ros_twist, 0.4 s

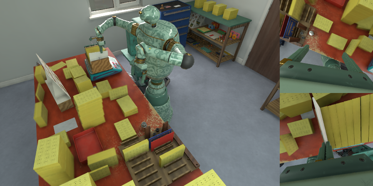R 376 -404 329, 10 -2 -99, -23 -97 0, 2. L 408 246 412, 24 0 -97, 1 -100 0, 110. Base. Camera 946 1048 1156, -42 -60 -68, -80 60 -4

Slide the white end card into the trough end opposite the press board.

right_twist: {linear: {x: -0.024, y: 0.005, z: -0.087}, angular: {x: -0.02, y: -0.05, z: 0.00}}
right_gripper: {position: 0.000}
left_twist: {linear: {x: 0.000, y: 0.000, z: 0.000}, angular: {x: 0.00, y: 0.00, z: 0.00}}
left_gripper: {position: 0.110}
cmd_vel: {linear: {x: 0.000, y: 0.000}, angular: {z: 0.000}}
